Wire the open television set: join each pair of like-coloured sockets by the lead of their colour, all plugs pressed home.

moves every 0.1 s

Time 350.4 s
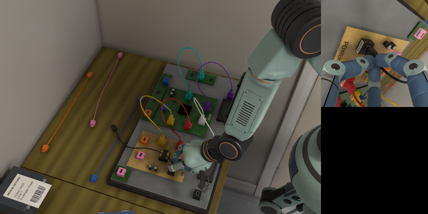C550 R514753401444580522426440529001t500493645i509504645m493504646e572619398

R502506499
R501506499
R500505500
hold
R500500500500500500500
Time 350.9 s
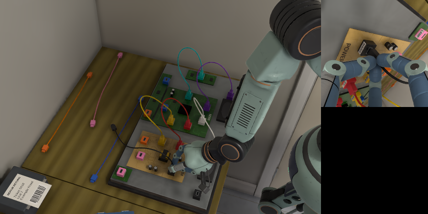C550 R514754401443579522426439529003t500494644i510506646m492506646e572620398

hold
hold
hold
R499501500
hold
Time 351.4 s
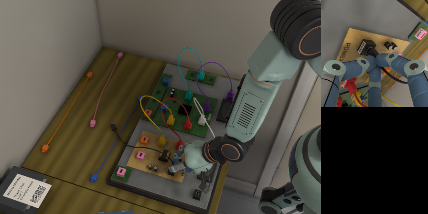C550 R515753401443579522426439529001t500494644i509505646m492505646e572620398

hold
hold
R500506500
R501511499499500499500
R502513499
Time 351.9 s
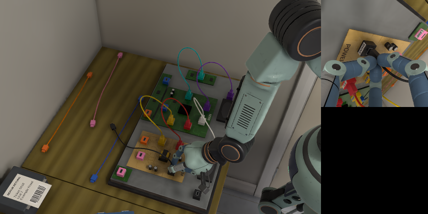C550 R514754401443579522427439529004t500495644i510507647m492508647e571620397

R502512500
hold
Ri491493495
hold
hold
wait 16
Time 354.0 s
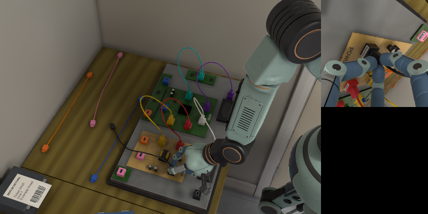C550 R515755401442579522427438529006t500495644i513510647m493511646e570621397

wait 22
R501509500
R501510500
R501511500
R501511500
hold
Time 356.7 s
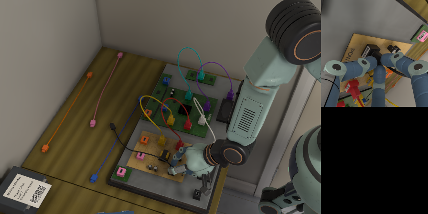C550 R515756401442578522427438529008t500495644i512512647m493513647e570622397

hold
R500511501
hold
hold
hold
R498506501
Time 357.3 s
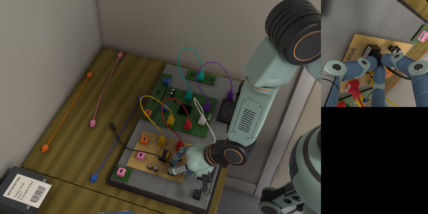C550 R515756401442578522427438529009t500495644i512512647m492513647e569622397

R497502501
R496498502
R497496502
R498497501
R499498500
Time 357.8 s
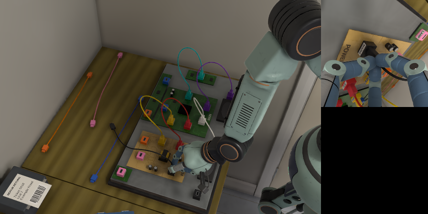C550 R514754401443580521426440529000t500494644i509504645m493505646e571620398

R499498500
R500499500t500500503i498500502m498500501
Rt500500502
Rt500502502i497499501
Rt500505500i494497499
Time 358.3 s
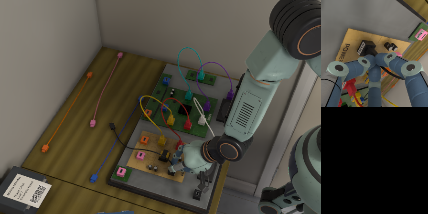C550 R514754401444580521426440529002t500494647i509504648m491505647e572620398

R500501500i493497499
R501504500t500506499
R502507499t500503498i494497497m502498499
R503510499t500508496i489493493m509494496
R503512499i489491493m510494495
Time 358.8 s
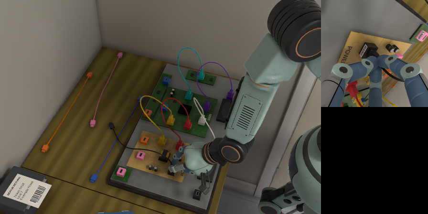C550 R515755401443579521426439529001t500498647i507508649m490508648e571621397

R502512500i489489493
hold
R498505501m510490494
R497501502
R496499502
